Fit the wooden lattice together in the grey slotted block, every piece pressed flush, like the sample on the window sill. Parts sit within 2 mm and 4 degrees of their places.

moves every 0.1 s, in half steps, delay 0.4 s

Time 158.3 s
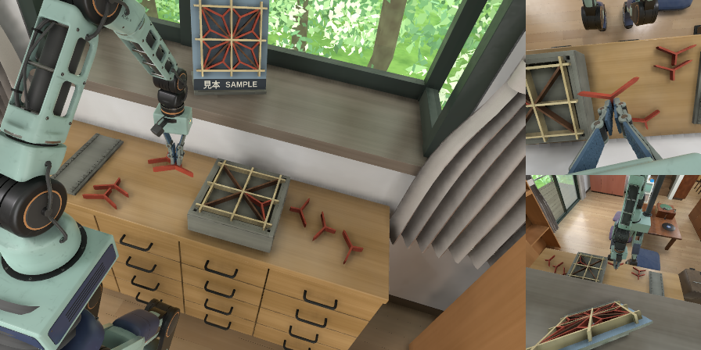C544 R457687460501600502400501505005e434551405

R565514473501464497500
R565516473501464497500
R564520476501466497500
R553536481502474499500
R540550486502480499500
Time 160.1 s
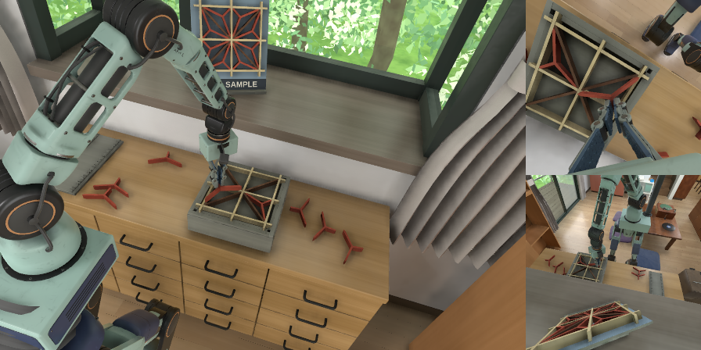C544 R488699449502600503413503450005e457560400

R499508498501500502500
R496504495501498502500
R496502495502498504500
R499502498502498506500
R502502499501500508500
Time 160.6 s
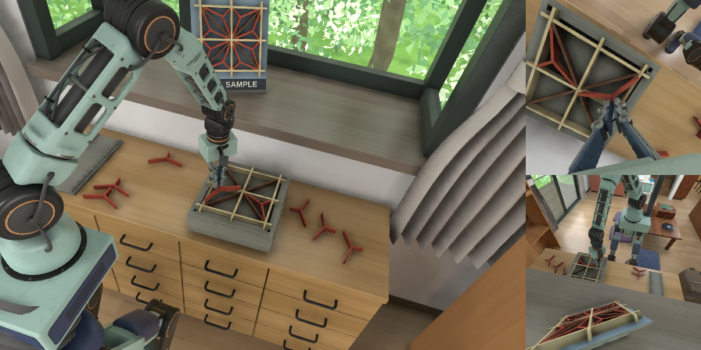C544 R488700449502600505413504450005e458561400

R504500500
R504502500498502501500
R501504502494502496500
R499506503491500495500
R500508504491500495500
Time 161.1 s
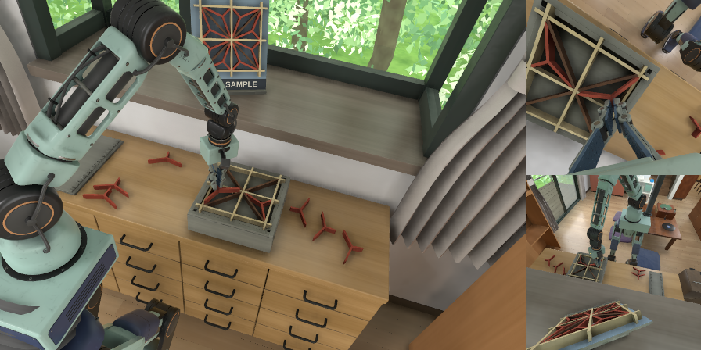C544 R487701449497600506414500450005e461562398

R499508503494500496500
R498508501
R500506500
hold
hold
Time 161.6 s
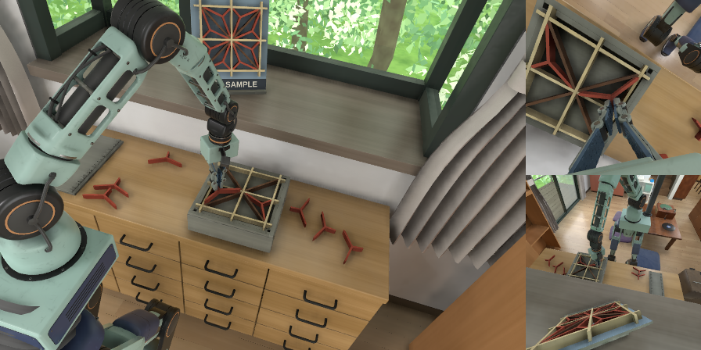C544 R488702449499600500413500450005e459563402

R500502500500500500510
R500502500500500500508
hold
hold
hold
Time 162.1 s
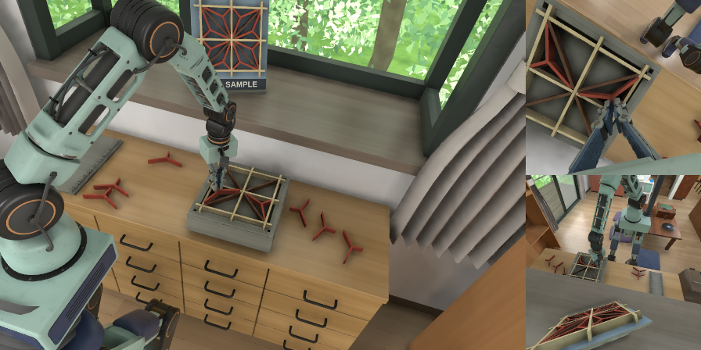C544 R487703449500600499413500450005e459564403

hold
R500496500
R501490497
R510490481502500499500
R517498467504500500500
R514506475
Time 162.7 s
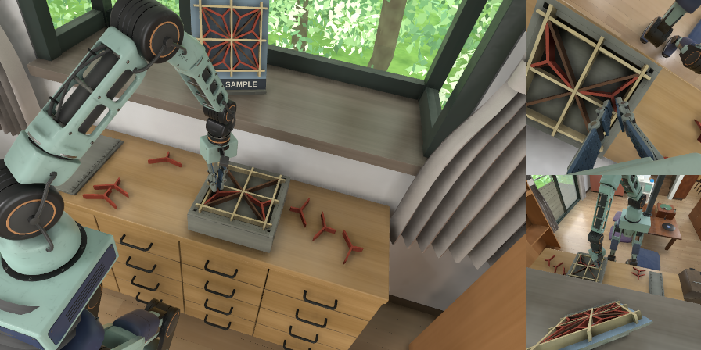C544 R488703450500600499414500450014e458564403

R505512491
R500512500
R501506502
hold
hold
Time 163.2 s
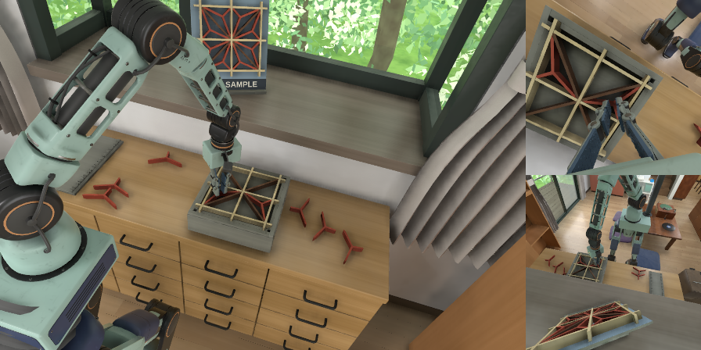C544 R490703445500600502413501450014e460562399

R499486503500500500504
R494466507502502499500
R478450524504506498500
R457454543506512500500
R441480563507518501500
R433506573509522501500
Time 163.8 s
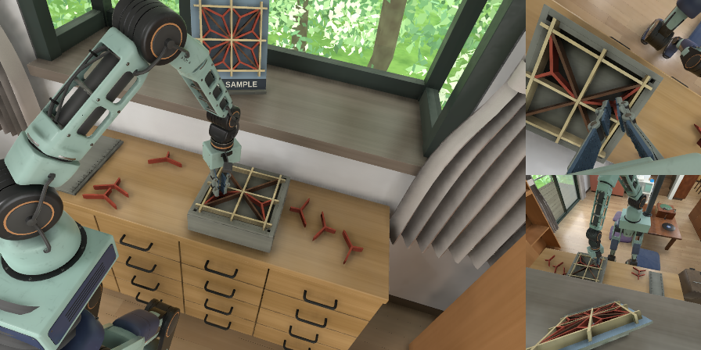C544 R490701445500600501413501450018e459560398

R430520578509522501500
R432520576510522503500
R432518576512522502500
R428520577512522502500
R427520580512522504500
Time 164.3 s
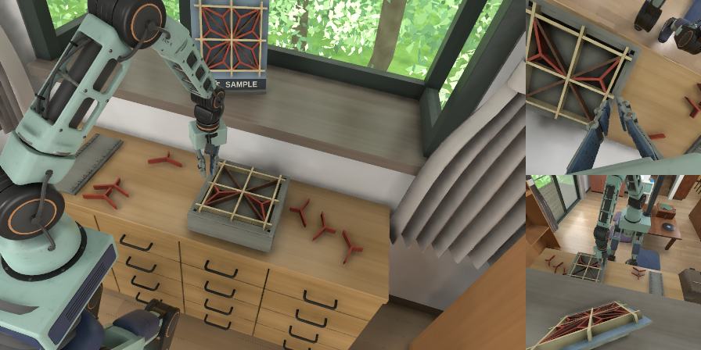C544 R476695460501600508407504464018e449558405

R430520578512522504500
R432520576512520504500
R430520576512520504500
R435528574510520503500
R440538570508518503500
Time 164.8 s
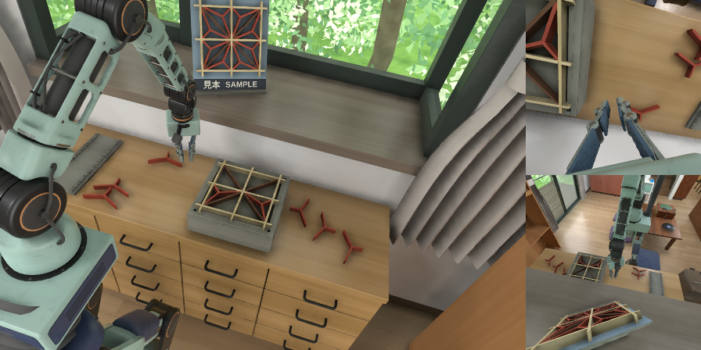C544 R458700479501599517402504483018e441562414

R459552558508512503500
R476560542505508502500
R493550525
R499534513
R502516506
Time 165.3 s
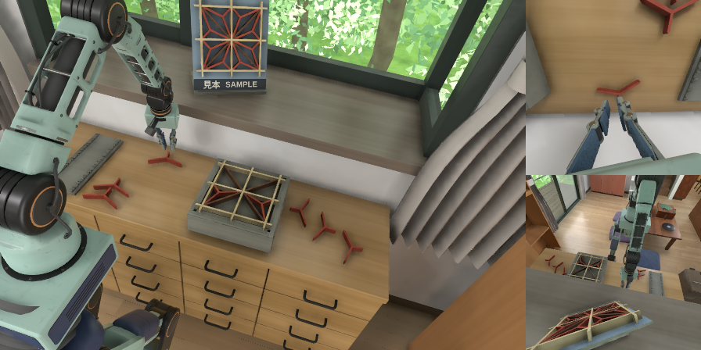C544 R438709500501597526400501503018e427574429

R500506500
hold
hold
hold
R503510501502500499500
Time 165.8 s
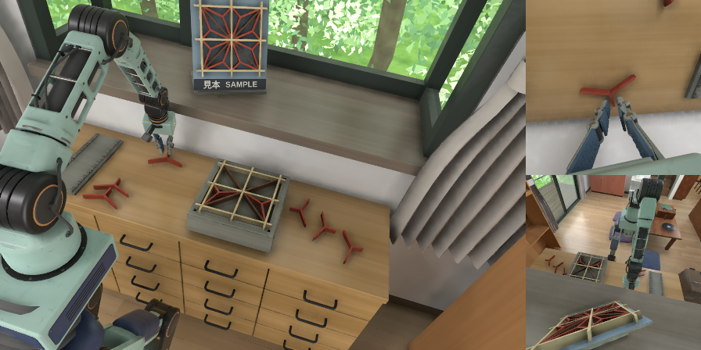C544 R436719505502596527400500505018e426581433

R503522503
R504526505503500501500
R502524506
R502516506
R499510503
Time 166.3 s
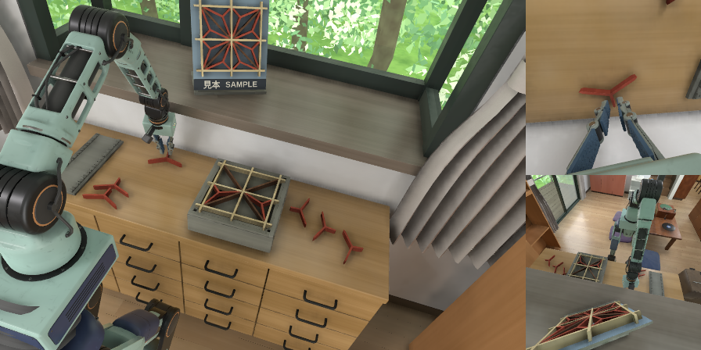C544 R437721505502596528400500505018e427583434

hold
hold
R500500500500500500482
hold
hold
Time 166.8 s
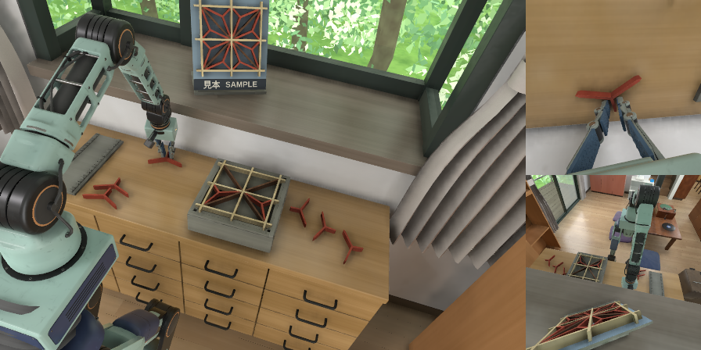C544 R437725506501596528400500505018e428586435

hold
hold
hold
hold
hold
R500480496
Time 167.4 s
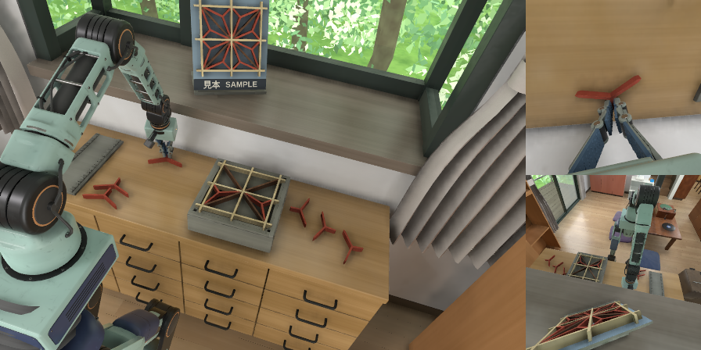C544 R437725506501596528400500505005e428586435

R499458487
R500432478
R506416472
R522412463499496498500
R541418457497490499500
R564436455498486501500
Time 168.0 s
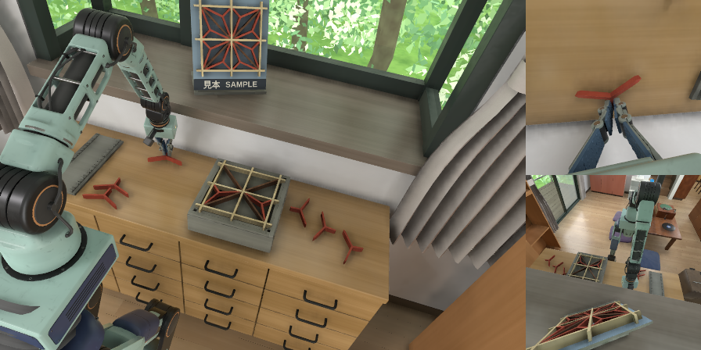C544 R437719504501596529400500505005e428578431

R581458454498484501500
R591472454500482500500
R594482455500480500500e574494453
R595484459500480500500
R594484460500482500500
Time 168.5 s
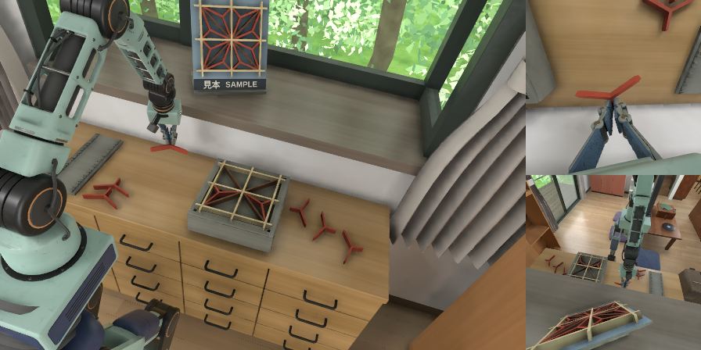C544 R448698494500596529400501498005e438563416

R595486457500482500500
R597486456502480499500
R597486456502480499500
R597484456502482499500
R597484458500482500500
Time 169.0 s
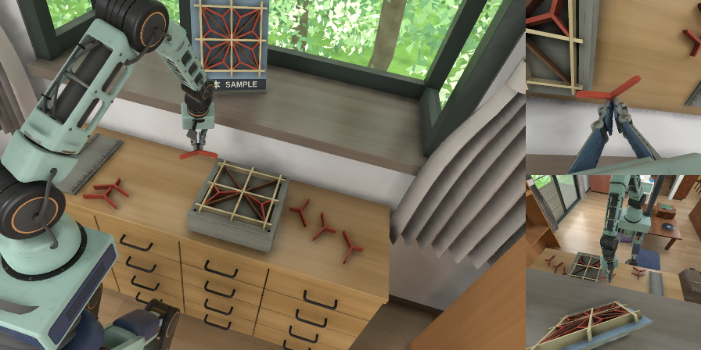C544 R474693483496596528402502480005e457563403

R593486458500482500500
R597488458502480499500
R594498461504480498500
R567526479502486499500
R540552497502492499500
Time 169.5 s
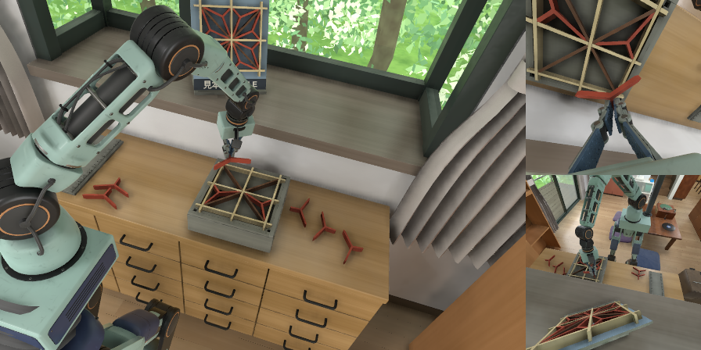C544 R500688471491596528407502462005e472568391

R516552508
R504536509
R498516505
R498504501
hold
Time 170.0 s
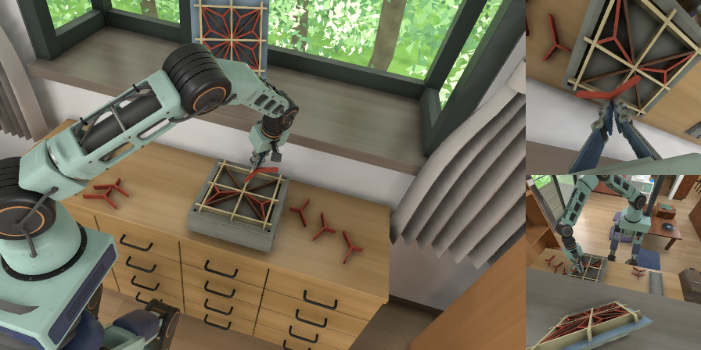C544 R519695465487595528413503450005e482580388

hold
hold
R500502500498500501500
R501506502496500502500
R501508502
R501508502
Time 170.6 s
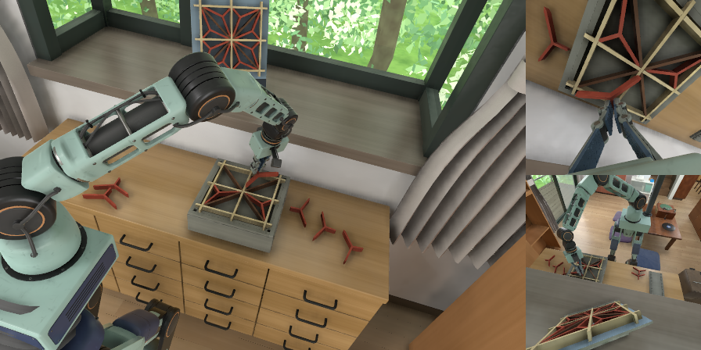C544 R519698466488595528413504450005e483581389

R501506502502500499500
R500508500
R499508498502500499500
R496504495503498501500
R496500495503498503500
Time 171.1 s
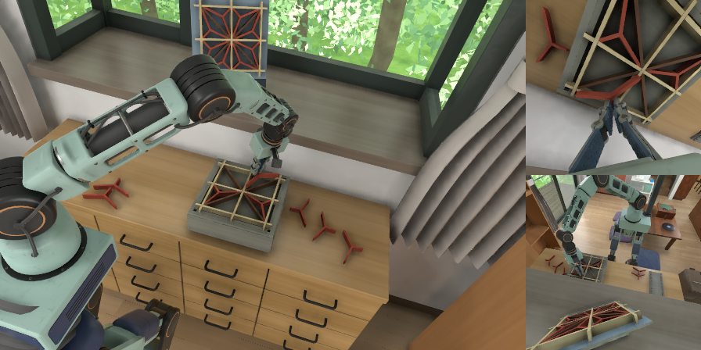C544 R519700467487595527413502450005e483583390

R498500496502500506500
R502502499500500506500
R503502501500500504500
R503502503498502501500
R501504502493502499500
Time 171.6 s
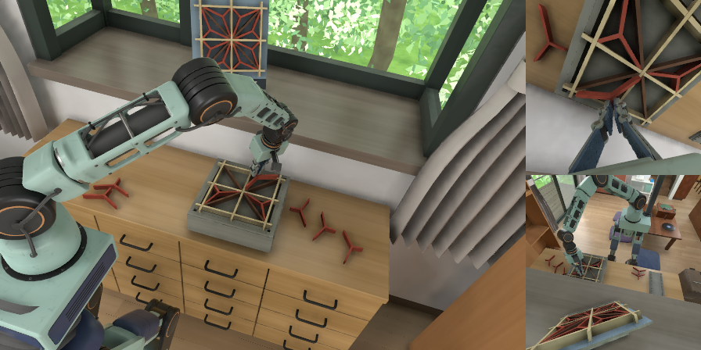C544 R519701466485595529413502450005e484584388

R499506503491500495500
R499508503493498494500
R499508503494498496500
R501508502497500499500
R500506500
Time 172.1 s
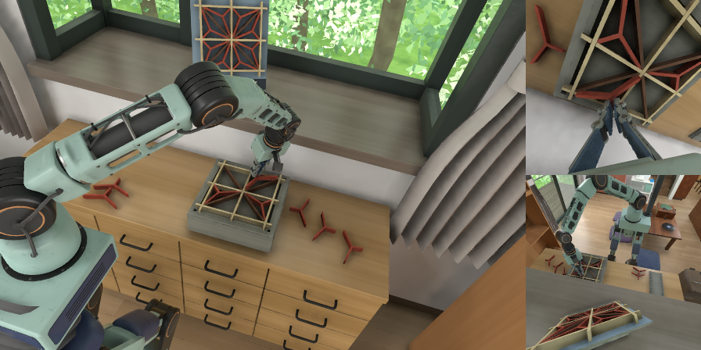C544 R519702466484595526413499450005e484586390

hold
hold
hold
R498500501500500500510
R498500501500500500508
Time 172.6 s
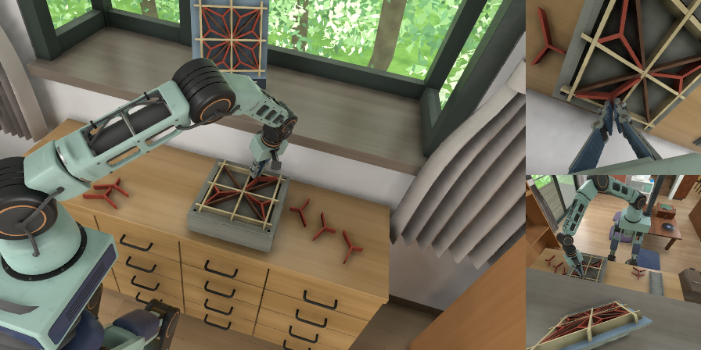C544 R519703466486596523413500450005e483586393

hold
hold
hold
hold
R502492499
R503486497497500499500
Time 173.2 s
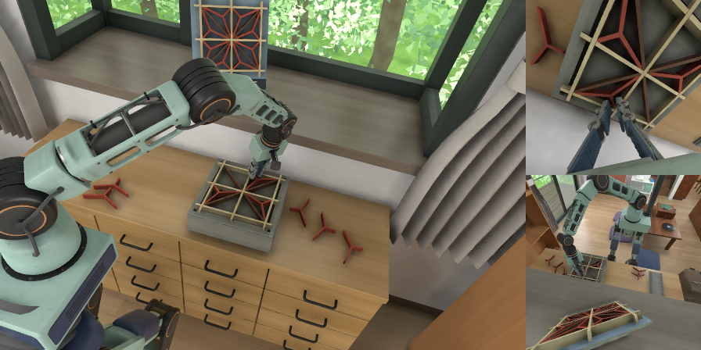C544 R519703467486596523413500450014e483586393

R506490489486500493500
R509500485475500486500
R509502485471500482500
R508502484472500484500
R504506490480500489500
R503512497
R502512499
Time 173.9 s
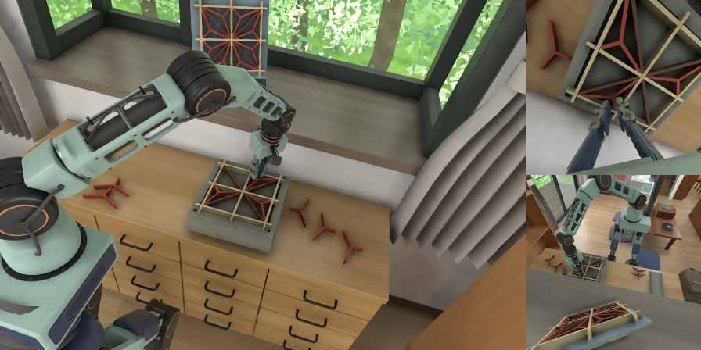C544 R520702464493599512413500450014e477584400

hold
R498506501
hold
hold
R496486500501500502504
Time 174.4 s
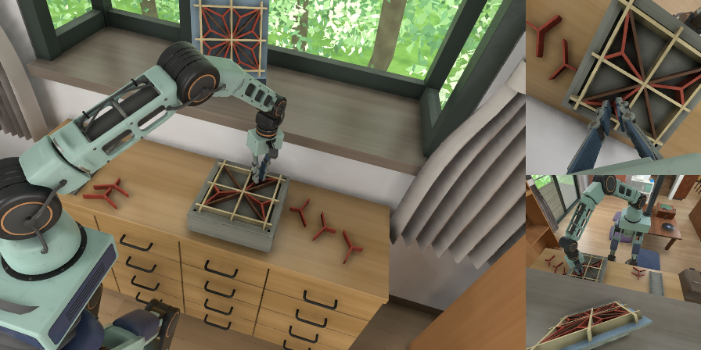C544 R521703462500600501413500450014e474585405

R487466501501502502500
R456458503500508500500
R421470507500514500500
R399486507500518500500
R394500505500518500500
R392506505498518501500
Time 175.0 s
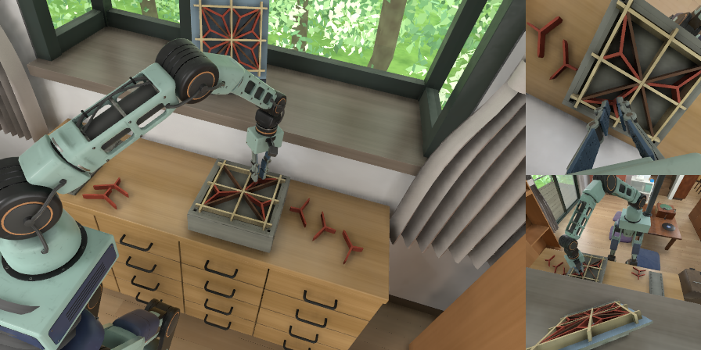C544 R519699462500600501413500451018e472579404

R389506509498520501500
R391506508498520501500
R393506507498518501500
R391506508500518500500
R391506508500520500500
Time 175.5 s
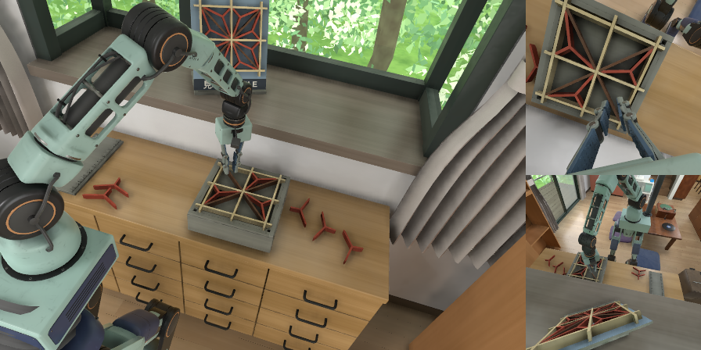C544 R491697464500600501406501467018e457566407

R391506508499520503500
R393506507499518503500
R393506507500518500500
R391506508500518500500
R390506506498520501500
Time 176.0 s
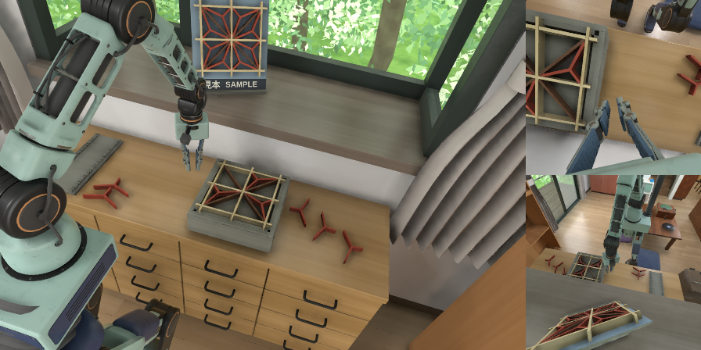C544 R461698465501600501401501485018e440560412

R391504508498520501500
R391506508500520500500
R393510507500518500500
R399524507501516502500
R410542507501516502500
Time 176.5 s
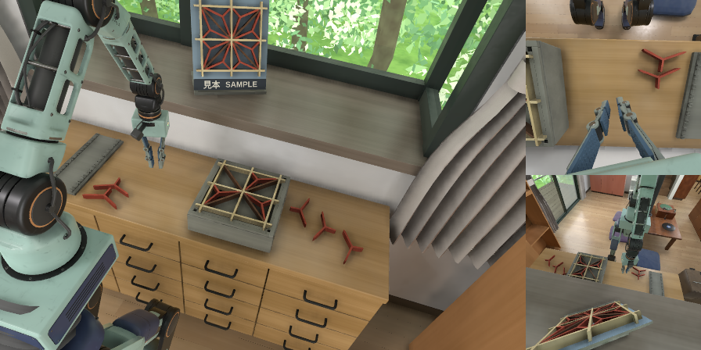C544 R431700467500600500400500503018e422558416

R439560503500512500500
R463570504500506500500
R486558502
R498538501
R500518500
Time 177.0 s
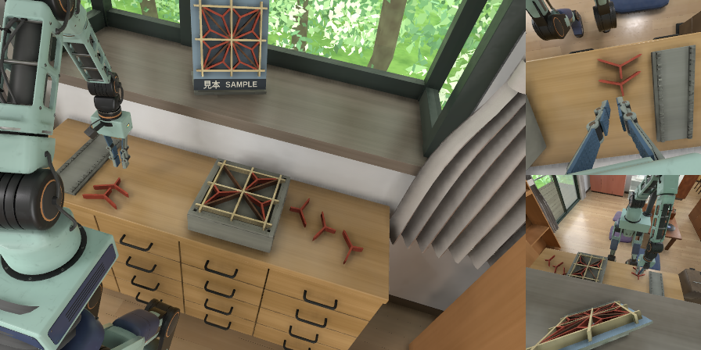C544 R404707468500600500402500520018e405563423

R500506500
hold
hold
R501512497
R501522497503500501500
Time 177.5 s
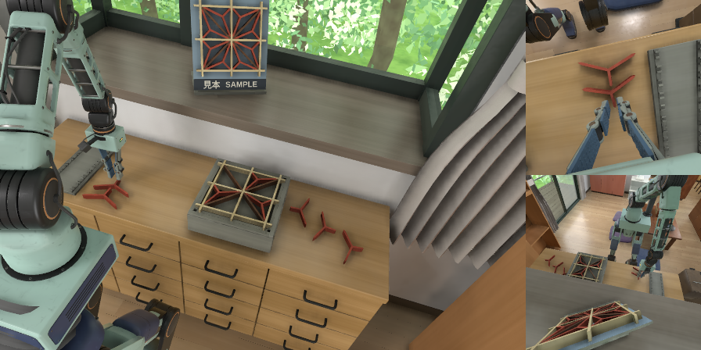C544 R401718468500600500402500521018e404570428

R501528497
R499524498502500499500
R500518500
R500510500
hold
